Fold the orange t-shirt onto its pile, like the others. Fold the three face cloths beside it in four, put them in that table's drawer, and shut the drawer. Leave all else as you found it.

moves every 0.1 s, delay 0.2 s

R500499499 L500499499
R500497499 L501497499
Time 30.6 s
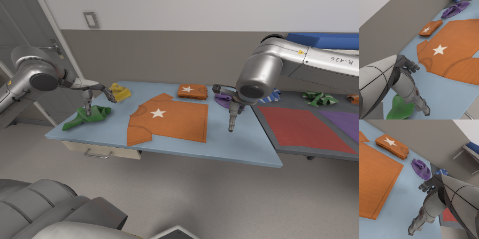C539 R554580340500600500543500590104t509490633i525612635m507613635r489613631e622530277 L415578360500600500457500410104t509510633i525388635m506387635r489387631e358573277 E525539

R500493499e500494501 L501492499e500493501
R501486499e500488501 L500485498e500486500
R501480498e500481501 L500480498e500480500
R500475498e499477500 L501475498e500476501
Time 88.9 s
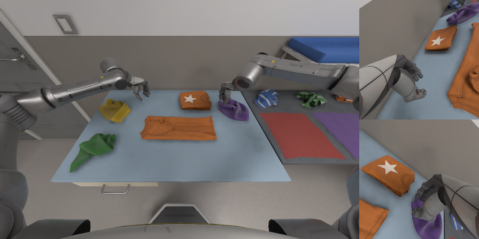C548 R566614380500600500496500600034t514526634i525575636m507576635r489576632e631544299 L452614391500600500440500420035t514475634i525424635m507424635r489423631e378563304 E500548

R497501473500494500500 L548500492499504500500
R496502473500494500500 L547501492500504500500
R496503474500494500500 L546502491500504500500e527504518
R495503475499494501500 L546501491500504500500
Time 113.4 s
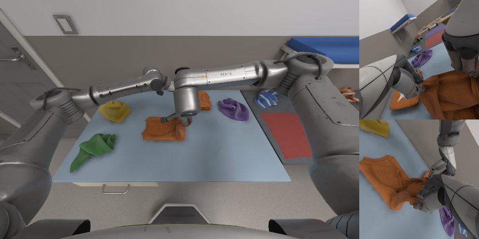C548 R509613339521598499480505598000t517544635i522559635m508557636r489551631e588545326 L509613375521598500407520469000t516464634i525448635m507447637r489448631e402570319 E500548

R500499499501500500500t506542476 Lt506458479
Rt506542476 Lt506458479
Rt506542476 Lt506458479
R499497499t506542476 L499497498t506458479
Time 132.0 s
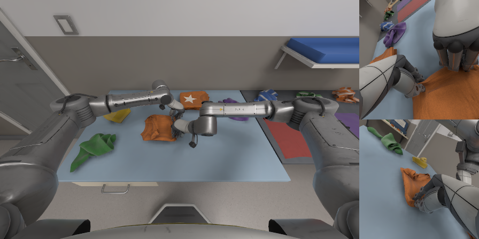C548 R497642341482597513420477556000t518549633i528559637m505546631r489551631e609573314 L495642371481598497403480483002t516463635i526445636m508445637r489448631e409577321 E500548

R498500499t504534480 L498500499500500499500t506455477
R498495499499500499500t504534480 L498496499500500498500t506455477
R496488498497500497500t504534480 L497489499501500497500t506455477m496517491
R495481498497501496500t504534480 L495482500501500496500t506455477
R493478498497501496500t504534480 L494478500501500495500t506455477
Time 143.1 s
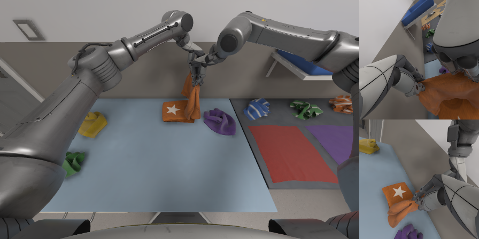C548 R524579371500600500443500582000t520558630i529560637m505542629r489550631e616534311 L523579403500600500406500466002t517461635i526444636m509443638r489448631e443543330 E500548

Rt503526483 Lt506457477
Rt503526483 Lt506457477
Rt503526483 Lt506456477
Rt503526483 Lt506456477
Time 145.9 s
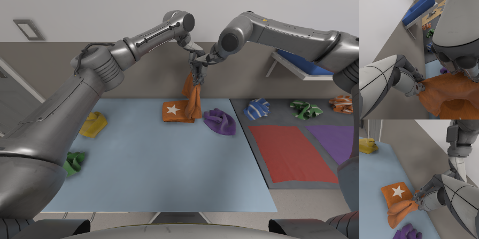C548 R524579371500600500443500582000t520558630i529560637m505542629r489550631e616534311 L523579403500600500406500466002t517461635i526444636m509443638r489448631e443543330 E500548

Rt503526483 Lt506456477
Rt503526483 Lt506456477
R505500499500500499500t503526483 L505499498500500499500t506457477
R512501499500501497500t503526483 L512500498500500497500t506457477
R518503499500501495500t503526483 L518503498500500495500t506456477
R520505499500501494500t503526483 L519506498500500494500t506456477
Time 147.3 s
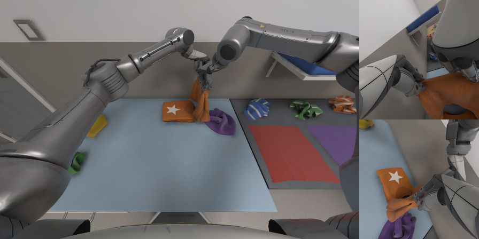C548 R534587372520598500447511584000t520558630i529560637m505542629r489550631e615532311 L533587403520598500408518466001t517461635i526443636m509443638r489448631e442555331 E500548

R482507499500499497500t503526483 L482508498500501496500t506457477
R480507499500498497500t503526483 L480506498501501497500t506457477
R479507499500498497500t503526483 L479506498501502497500t506457477
R479508498500499497500t503526483 L479508499500502497500t506457477
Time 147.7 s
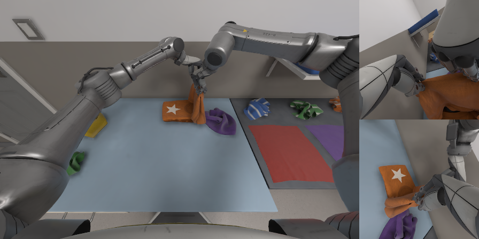C548 R529592371527596500447515583000t520558630i529560637m505542629r489550631e608533316 L528592403528596500409526467001t517461634i526443637m508443638r489448631e434560330 E500548

R481509499500499497500t503526483 L481509499500501497500t506457477
R483510499500498497500t503526483 L482510498500501497500t506457477
R484510498500498497500t503526483 L484510498500501497500t506457477
R484511498500499498500t503526483 L484511498t506457477
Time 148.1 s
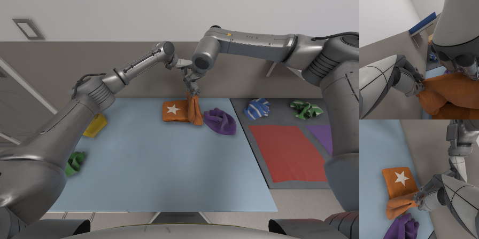C548 R521596372532595500446518582000t520558630i529560637m505542629r489550631e600534320 L520595403532595500410530469001t517460634i526443637m508443638r489448631e427565328 E500548

R484512499500499498500t503526483 L484512499500500498500t506457477
R485512499499499497500t503526483 L485512499500501497500t506457477
R488510499t503526483 L488511499500501497500t506457477
R491507499500499499500t503526483 L491508498t506457477
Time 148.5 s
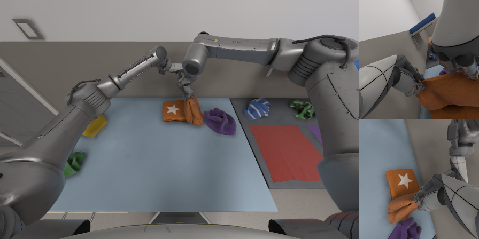C548 R513601371536593500445521581000t520558630i529560637m505542629r489550631e590536325 L512601403536593500411534470001t517460634i526443637m508443639r489448631e421571326 E500548

R496504498t503526483 Lt506457477
Rt503526483 L499500498t506457477
Rt503526483 Lt506457477
R500499499t503526483 L500499499t506457477
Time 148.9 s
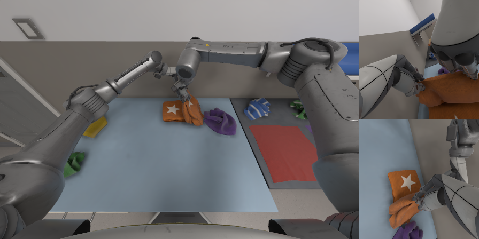C548 R510604371537593500444522580000t520558630i529560637m505542629r489550631e588537325 L509604403538593500411536471001t517460634i526443637m508443639r489448631e420573325 E500548

Rt503526483 Lt506457477
Rt503526483 Lt506457477
Rt503526483 Lt506457477
Rt503526483 Lt506457477
R501499499t503526483 Lt506457477
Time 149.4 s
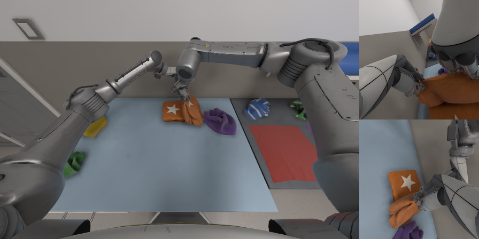C548 R510604371537593500444522580000t520558630i529560637m505542629r489550631e588537326 L509604403537593500411536471001t517460634i526443637m508443639r489448631e420573325 E500548

R502499499500500499500t503526483 L501498499t506457477
Rt503526483 Lt506457477
Rt503526483 Lt506457477
Rt503526483 L500499498t506457477
Rt503526483 Lt506457477
Rt503526483 Lt506457477
Rt503526483 Lt506457477
R498500499t503526483 L499500499t506457477
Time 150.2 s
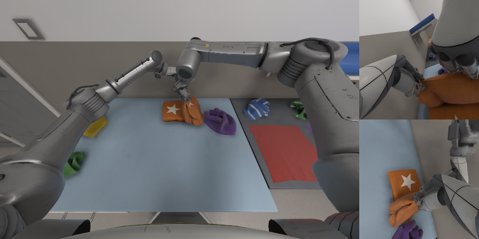C548 R511604371538593500444523580000t520558630i529560637m505542629r489550631e588537325 L509604403537593500411536471001t517460634i526443637m508443639r489448631e420573325 E500548

R495501499t503526483 L495501499501500499500t506457477
R491504500500499499500t503526483 L491504499t506457477
R486506500500499498500t503526483 L487506500500501498500t506457477
R484507500500499498500t503526483 L485507500500501498500t506457477
R484508500t503526483 L485508499500501498500t506457477
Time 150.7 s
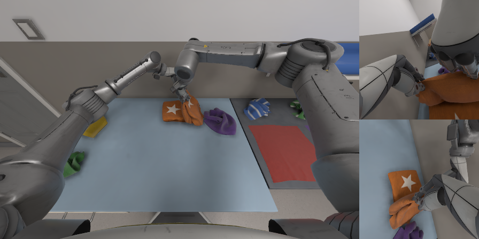C548 R509605372538592500444523580000t520558630i529560637m505542629r489550631e585538326 L507605403538592500412537471001t517460634i526443637m508443639r489448631e419574324 E500548

R485508500500499499500t503526483 L485508499501501498500t506458478
R486508500500499498500t503526483 L486509499501501498500t506458478e497505498
R486509500500499498500t503526483 L486508500501501498500t506458477e498503498
R486509500500499498500t503526483 L486509500500501498500t506457477
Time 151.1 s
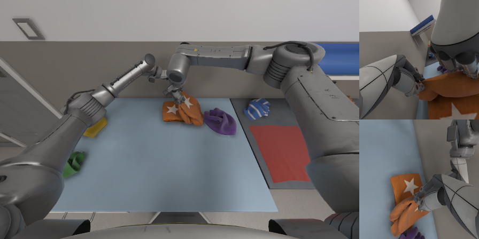C548 R502609372540591500444525579000t520558630i529560637m505542629r489550631e578540328 L501609404541591500412539472001t517460634i526443637m508443639r489448631e416578322 E500548

R486509499500499498500t503526483 L486509499500501498500t506457478
R486509499500499498500t503526483 L487510498500501498500t506458478
R487510499500499498500t503526483 L486509499501501498500t506458478i491529486
R487511499500499498500t503526483 L487510499500501498500t506458478
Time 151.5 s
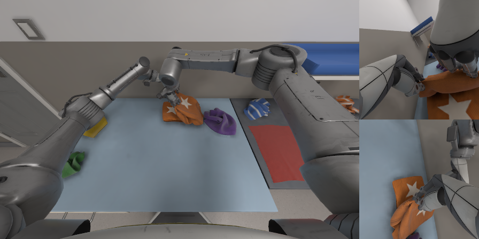C548 R496614373544590500444527578000t520558630i529560637m505542629r489550631e569542330 L495614404544590500413543474001t517460634i526443637m508443639r489448631e413581320 E500548

R488511499500499498500t503526483 L487511499500500498500t506458477
R488511499500499498500t503526483 L488511499500500498500t506457477
R488511499500499498500t503526483 L488512498501501498500t506457477
R488512499499499498500t503526483 L489511499501501498500t506457477
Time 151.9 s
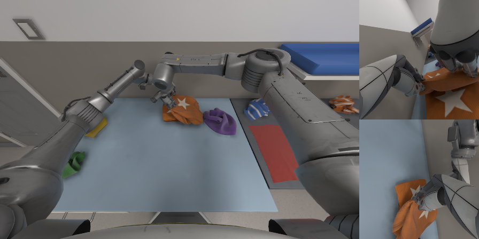C548 R490619373547588500443530577000t520558630i529560637m505542629r489550631e561545330 L489619404547588500415546475001t517461635i527444636m508443639r489448631e412584319 E500548

R489512499499499498500t503526483 L489512499500500498500t506457477
R490513499500498498500t503526483 L489512499500500498500t506457477
R490513499500498498500t503526483 L489512498500501498500t506457477
R490513499500499498500t503526483 L490513499501501498500t506457477
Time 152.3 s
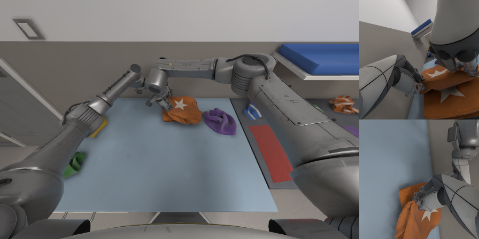C548 R485624373550587500443533576000t520558630i529560637m505542629r489550631e554549330 L484624404550587500416549476001t517461635i527444636m508443639r489448631e412587318 E500548

R491512499t503526483 L492512499501501498500t506457477
R494510499500499499500t503526483 L494510499t506457477
R497506499t503526483 L497506498500501499500t506457477
R499502499t503526483 L499502498t506457477
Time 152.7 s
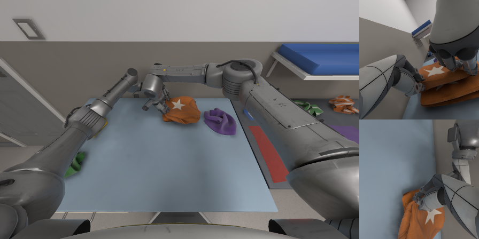C548 R481629373552585500443534575000t520558630i529560637m505542629r489550631e549551330 L481629405553585500417551477001t517461635i527444636m508443639r489448631e414589317 E500548

Rt503526483 Lt506457477
Rt503526483 L500501498500500501500t506457477
Rt503526483 Lt506457477
Rt503526483 Lt506457477
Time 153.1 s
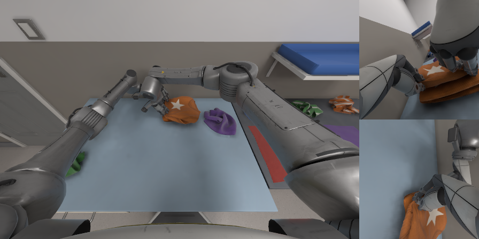C548 R480631373552585500443535574000t520558630i529560637m505542629r489550631e547553330 L479631405554584500418553478001t517461635i527444636m508443639r489448631e415589318 E500548

Rt503526483 L501500499t506457477
Rt502524485i489470486m500501501 Lt506457477
Rt501517490i490474489m501503502 Lt506457477
Rt500510495i492478491m501505503 Lt506457477
Rt500506497i492480493 Lt506457477
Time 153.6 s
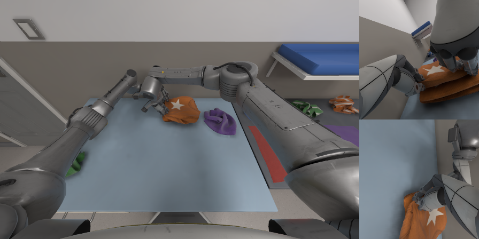C548 R480631373552585500443535574000t520558630i529560637m505543629r489551631e547553330 L479631405554584500418552478001t517461635i527444636m508443638r489448631e415589318 E500548

Rt500507497m500503502 Lt506457477
Rt500509496 Lt506457477
Rt500509496 Lt506457477
Rt500509496 Lt506457477
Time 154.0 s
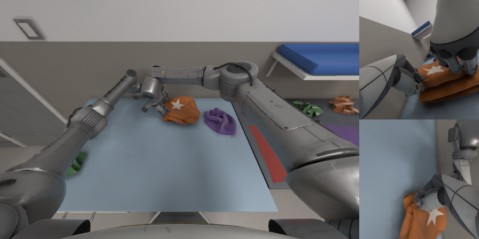C548 R480631373552585500443535574000t520555631i528559637m506545631r489551631e547553330 L479631405554584500418552478001t517461635i527444636m508443638r489448631e415589318 E500548

Rt500509496 Lt506457477
Rt500508496i493483493m500503501r500501500 Lt506458478i491526486m497518489
R500497499t499500499i496491496m501509502r500507500 L500498498t503470487i495514494m498510493r500494501
R500496499t497485502i497504499m501520504r500514500 L499497498t500493496i497498498m498495496r500484501
R500496499t496476503i498511499m501523504r500518501 Lt498509499i499490498m499487499r500481500
Rt496476504i498512499r500511500 L500498498t498512500i499487498m499485498
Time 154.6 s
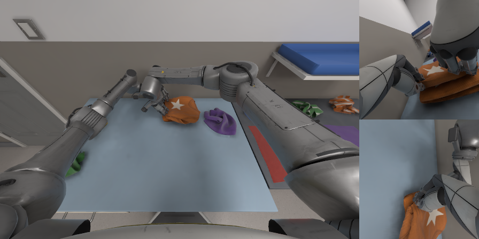C548 R480630373552585500443535574000t519554630i527559637m506552632r489557631e547552330 L479630405554584500418552478002t517459634i526441637m507441637r489443632e414589318 E500548

R501499499m500510501r500509500 Lt498514501i499486499r500493499
Lt499507501i499492500m500496499r500497500
Lt500501501i500499501m500501500
Rt500499500 Lt500498500
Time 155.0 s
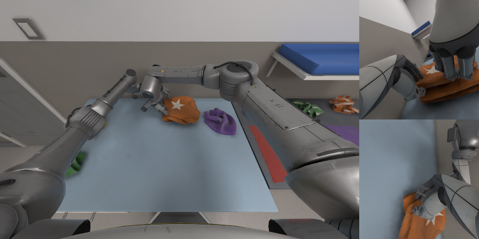C548 R480630373552585500443535574024t515531634i525571636m507571635r489571632e547552330 L479630405553585500418552478030t515472634i525426635m506426635r489428631e414589318 E500548

Lt501492499i500501500m500501500r500503500
Lt501487497i499503498m500502499r500504500
Lt501489498i499503499r500504500
Lt500496500i500501500
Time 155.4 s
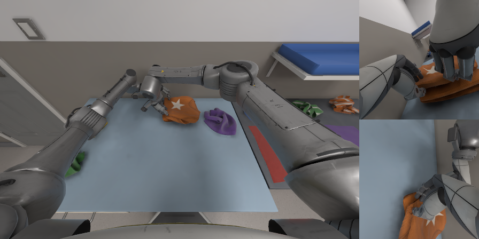C548 R480630373552585500443535574025t515530634i525571636m507572636r489572632e547552329 L479630405553585500418552478024t516468634i525428635m506428635r489429631e414589317 E500548

Lt499502501i500499501
Lr500501500
Lr500502500
Lt499501500m500500501
Lt500501500
Lt500501500
R498497499 L497498498
